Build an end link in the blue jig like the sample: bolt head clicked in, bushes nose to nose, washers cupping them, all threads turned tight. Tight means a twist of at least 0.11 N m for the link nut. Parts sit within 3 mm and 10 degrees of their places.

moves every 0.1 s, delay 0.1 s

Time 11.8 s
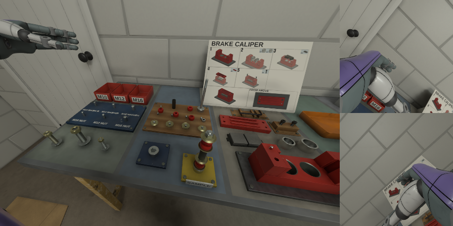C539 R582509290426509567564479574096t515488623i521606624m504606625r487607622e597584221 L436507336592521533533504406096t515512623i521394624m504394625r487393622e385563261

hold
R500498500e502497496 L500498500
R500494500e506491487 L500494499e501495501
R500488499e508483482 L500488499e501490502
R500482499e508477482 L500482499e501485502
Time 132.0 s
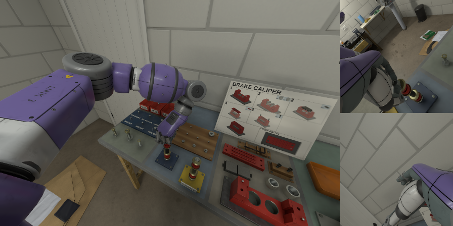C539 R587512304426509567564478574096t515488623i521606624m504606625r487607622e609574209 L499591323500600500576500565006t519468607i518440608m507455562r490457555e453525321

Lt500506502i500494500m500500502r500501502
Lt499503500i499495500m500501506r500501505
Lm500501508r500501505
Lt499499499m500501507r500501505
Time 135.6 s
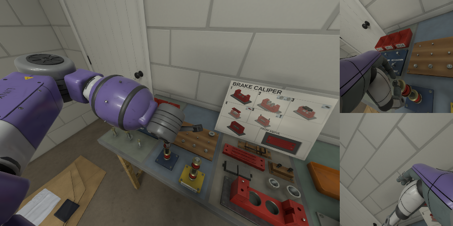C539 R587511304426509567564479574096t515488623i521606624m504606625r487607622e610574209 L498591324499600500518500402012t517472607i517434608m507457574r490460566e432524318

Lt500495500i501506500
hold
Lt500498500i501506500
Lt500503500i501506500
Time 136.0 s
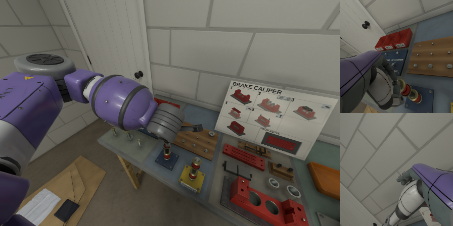C539 R587511304426509567564479574096t515488623i521606624m504606625r487607622e610574209 L498591324499600500518500402005t517468607i518439608m507457574r490460566e432524318

Lt500502499i500501499
Lt500498498i500502497m500500499r500500499
Lt501493497i501504497m500500497r500500497
L500499500500503499500t501492497i501506497
L500499500499521499500m500500497r500500497e480495491
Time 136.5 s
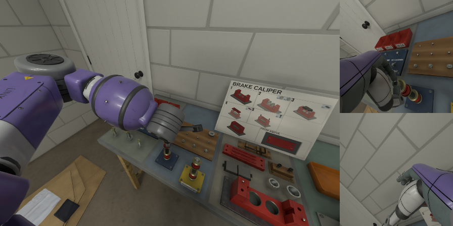C539 R587511304426509567564479574096t515488623i521606624m504606625r487607622e610574209 L498591324499600500518500402004t518468606i518442607m507456573r490460564e432524318

L500500501499540500500t500492497i501508497m500500497r500500497
L500500500500549500500m500500497
L500500500500551499500m500500497r500500497e454499474
L501500500500551499500
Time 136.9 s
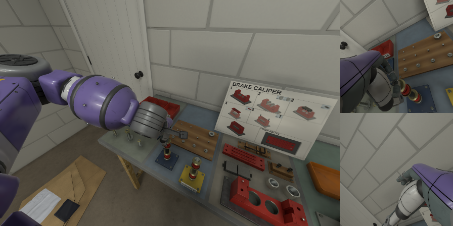C539 R587511304426509567564478574096t515488623i521606624m504606625r487607622e610574210 L499591324499600499470499404003t518467607i518442608m507456569r490460561e419524313

L501500500500549499500i502509495m500500497r500499497
L501500500500543499500e484490487
L501500500500537499500m500500497r500499498
L501500501500534499500
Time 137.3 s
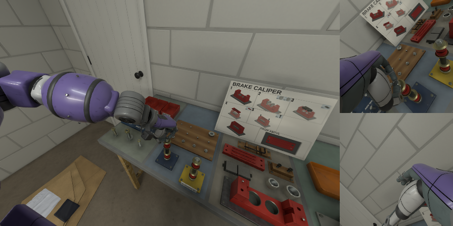C539 R587511304426509567564478574096t515488623i521606624m504606625r487607622e610574209 L499591324499600500415499448003t518467607i519442608m507456566r490459557e406521305

L501500501500534499500e502504502
L500500501500534500500m500499499r500498499e503517505
L500500500500536500500e505525507
L501500499500541500500
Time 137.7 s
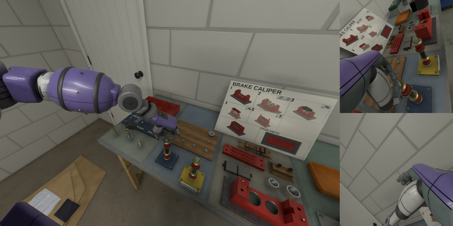C539 R587511304426509567564479574096t515488623i521606624m504606625r487607622e610574209 L499591324499600500400499495003t518467607i519442608m507456564r490458556e407522305

L501500499500547500500
L501500499500551500500
L501500499500552499500
L501500498500552500500
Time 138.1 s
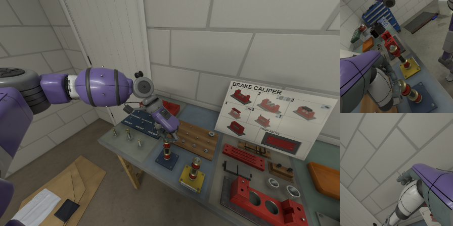C539 R587511304426509567564479574096t515488623i521606624m504606625r487607622e609574210 L499591324499600500419499558004t518467607i519442608m507455563r490456555e416530312

L500500498500551500500e543502518
L500500499500551500500
L500500499501552501500e544493512
L500500499501551501500
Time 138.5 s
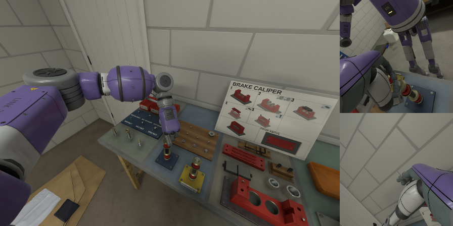C539 R587511304426509567564479574096t515488623i521606624m504606625r487607622e610574209 L499591323501600499482501598004t518467607i519442608m507455563r490456555e433532319

L499500500501551501500e534493505
L499501500501551500500e532489504
L499500500501550500500t501494497i501507497e527482502
L499500500501533501500t500498499i500503499
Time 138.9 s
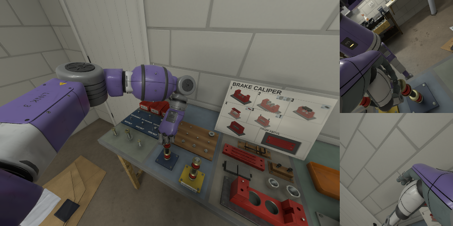C539 R587511304426509567564479574096t515488623i521606624m504606625r487607622e609574209 L499591323501600499554500584004t518467607i519442608m507455563r490456555e448529321

L499500500501513501500t500501500i500499500
hold
Lt500502500i500498500
Lt500503500i500498499
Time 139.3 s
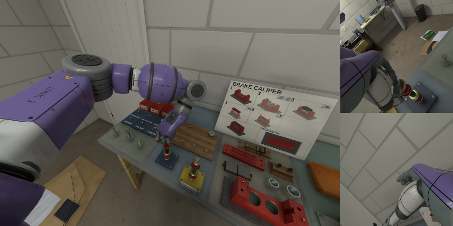C539 R587511304426509567564479574096t515488623i521606624m504606625r487607622e610574209 L499591323500600499576500565006t518468607i519440609m507455563r490456555e453525321

Lt499506501i499494499m500500501r500501501
Lt499504500m500501505r500502505
Lt500501499m500500506r500503506
Lm499500506r500502507
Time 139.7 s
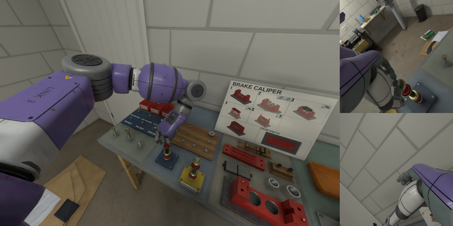C539 R587511304426509567564478574096t515488623i521606624m504606625r487607622e610574209 L499591323500600500576500565013t517474608i518435608m507456565r490458557e452525321

L500500500500498500500t500498499m499500506r500501505
L500500501500479500500t500499500r500500504
L501500501500457500500m500500503e482504499
L501501501500446500500
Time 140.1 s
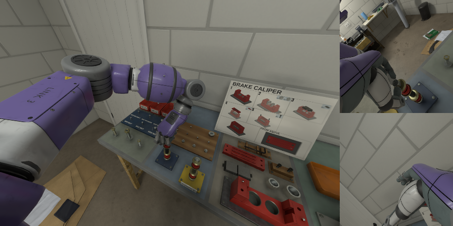C539 R587511304426509567564479574096t515488623i521606624m504606625r487607622e609574210 L499591323500600500568500574012t517472606i518434608m506456573r490460565e451526321

L500500501500445500500e465502495
L500500501500445500500
L501499501500443500500e454498488
L500500501500444499500
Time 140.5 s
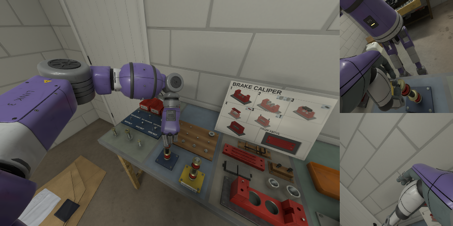C539 R587511304426509567564478574096t515488623i521606624m504606625r487607622e609574209 L499591323499600500493500600012t517472607i518434608m506456574r490460566e437528320

L500499501500443499500
L499500501500443500500e454494478
L499499501500444500500
L500499501501450499500e470486480
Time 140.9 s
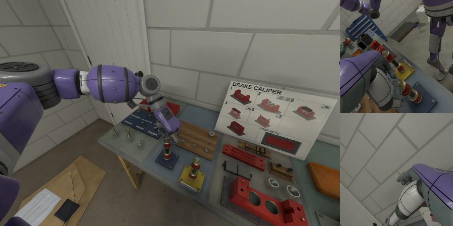C539 R587512304426509567564478574096t515488623i521606624m504606625r487607622e610574209 L499591324499600500421499562012t517472607i518434608m506456574r490460566e418526313

L500500500501459499500
L500500500500462499500e487482488
L500500499500464499500e490493491
L499499498500465500500e490506493
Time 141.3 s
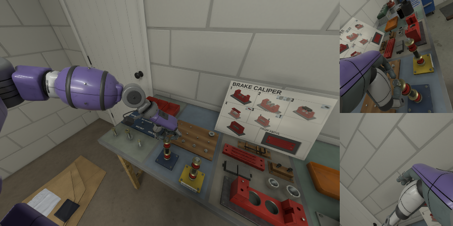C539 R587511304426509567564479574096t515488623i521606624m504606625r487607622e609574210 L499591324499600500400499500012t517472607i518434608m506456574r490460566e408520306

L499500499499466500500
L499499501500463500500
L499500501500459500500
L500500501501456500500
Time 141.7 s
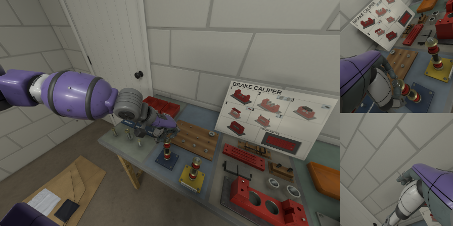C539 R587511304426509567564478574096t515488623i521606624m504606625r487607622e610574210 L498591324499600499414499450012t517472607i518434608m506456574r490460566e406522304

L500500501501450500500
L500500501500446500500e544501527
L500500500500444500500
L500500499501448501500
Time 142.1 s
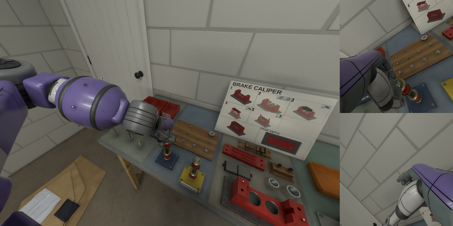C539 R587511304426509567564479574096t515488623i521606624m504606625r487607622e610574210 L498591324500600499469499405012t517472607i518434608m506456574r490460566e417524312

L500500499501467501500e536501514
hold
L499500500499498501500
hold
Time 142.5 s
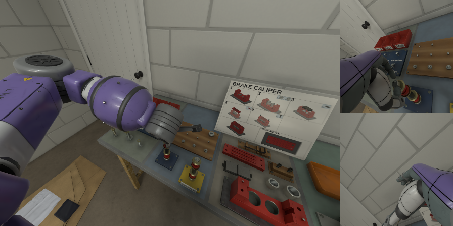C539 R587511304426509567564479574096t515488623i521606624m504606625r487607622e609574209 L498591324501600501518501402012t517472607i518434608m506456574r490460566e431525318

hold
L501500500t500497500i500503500
Lt500495500i500505500
hold
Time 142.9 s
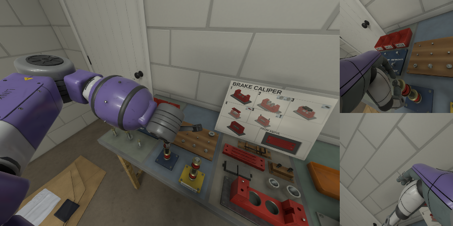C539 R587511304426509567564479574096t515488623i521606624m504606625r487607622e610574209 L498591324500600500518500402011t517472607i518434608m506456574r490460566e432525318

Li501505500
Lt500503500i501505500
Li501505500
Lt500500499i500501499
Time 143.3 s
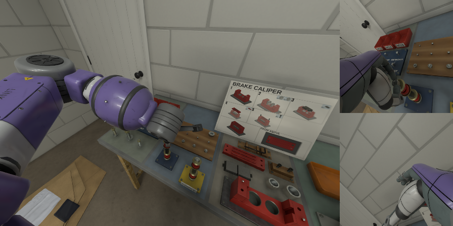C539 R587511304426509567564478574096t515488623i521606624m504606625r487607622e610574209 L498591324500600500518500402006t517468607i518440608m506456574r490460566e432525318

Lt500495498i500503498m500500498r500500498
Lt501492497i501505496m500500497r500500497
Lm500500497
L500500500500504500500t501492497i502508496m500500497r500500497
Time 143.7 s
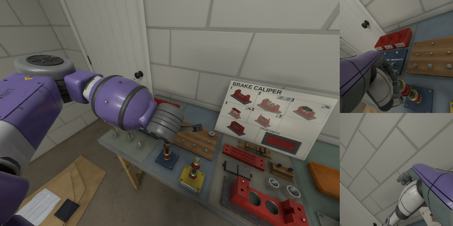C539 R587511304426509567564479574096t515488623i521606624m504606625r487607622e610574210 L498591324500600500518500402004t518468606i518442607m506456572r490460564e432525318

L500500501500523500500m500500497r500500497
L500500501500544500500i501508496m500500497e455497481
L500501500500554500500m500500497r500500497
L500501500500557499500
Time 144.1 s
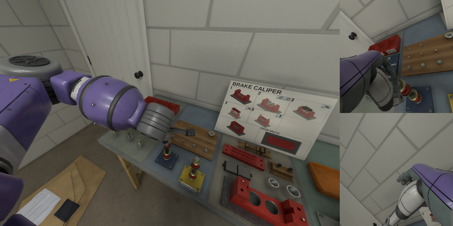C539 R587511304426509567564479574096t515488623i521606624m504606625r487607622e609574210 L498591324499600499486499401004t518467606i519441608m506456568r490460560e423525315

L500501500500553499500m500500497r500499497e462498475
L500500500500548499500e477490482
L501500500499542499500i501508497m500500497
L501500501499537499500m500499498r500499499
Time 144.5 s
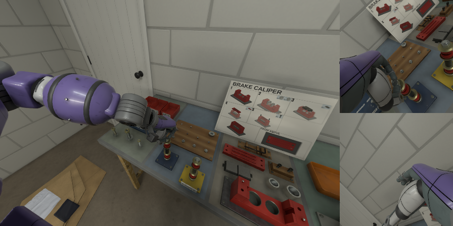C539 R587511304426509567564479574096t515488623i521606624m504606625r487607622e610574209 L498591324498600500421499439004t518467606i519441608m506456565r490459557e407522305

L501500501500534499500
L501500501500535499500e502506503
L500500501500537500500
L500500500500538500500
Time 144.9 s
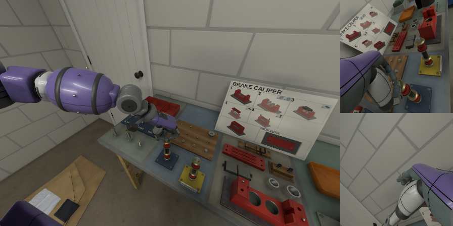C539 R587511304426509567564478574096t515488623i521606624m504606625r487607622e610574210 L499591324499600500401499488004t518467607i518441608m506455563r490458556e406522305

L501500499500542499500
L501501499500548499500e527509518
L501501499500554499500
L502501499500556500500e543505522
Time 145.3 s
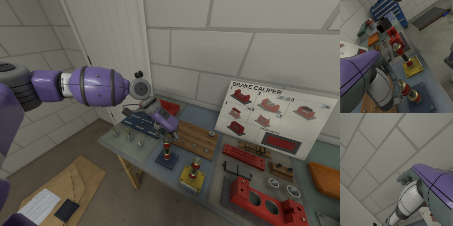C539 R587511304426509567564478574096t515488623i521606624m504606625r487607622e610574210 L499591324499600500413500549004t518467607i518441608m506455563r490458556e414526311

L501501498500557500500t500493496i502508495r500499499
L500501498500557500500e548501517
L500501499501557500500
L499500499501556501500e544497510
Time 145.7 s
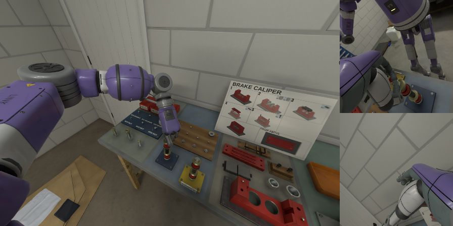C539 R587512304426509567564479574096t515488623i521606624m504606625r487607622e609574210 L499591323501600499478501597004t518467606i519441608m506455563r490457555e433529319

L499500499501556501500
L499500500501557501500e535495504
L499500500501551500500t500496498i501505497e527488501
L499500500501529501500t500499499i500501499
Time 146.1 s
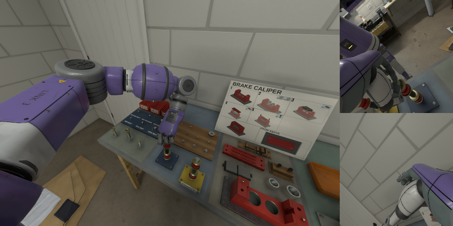C539 R587511304426509567564479574096t515488623i521606624m504606625r487607622e610574209 L499591323500600499557501582004t518467606i519441608m506455563r490457555e449527321

Lt500501500i500499500
L499501501501501500500t500502500i500499500
Lt500503500i500498500
Lt500503501i500498500
